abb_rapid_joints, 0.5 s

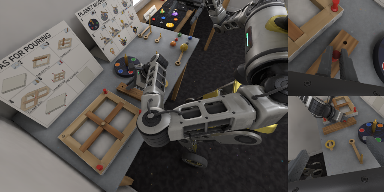R joints 19 46 14 127 -74 88 -25, 363 -190 263, 26 85 -46, 95 -30 -1, 110. L joints 76 32 -95 109 -148 89 102, 513 133 57, 64 22 -74, 33 -94 0, 15. Torso joints 371. Base. Camera 279 489 604, 22 -50 -84, -93 -36 -2
T_ROB_R: MoveAbsJ [19.4,45.6,13.9,126.9,-73.8,88.1,-25.3], vmax, fine, tool0;
T_ROB_R: g_MoveTo 110.0;
T_ROB_L: MoveAbsJ [75.5,31.6,-95.4,108.5,-148.1,89.3,101.7], vmax, fine, tool0;
T_ROB_L: g_MoveTo 14.6;
Set_torso [370.7];
Set_base [0.0,0.0,0.0];

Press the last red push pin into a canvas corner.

T_ROB_R: MoveAbsJ [19.3,45.6,13.9,126.9,-73.8,88.0,-25.4], vmax, fine, tool0;
T_ROB_L: MoveAbsJ [79.8,37.3,-91.4,107.6,-142.3,90.2,97.2], vmax, fine, tool0;
T_ROB_L: g_MoveTo 0.0;
Set_base [0.0,-0.1,0.0];
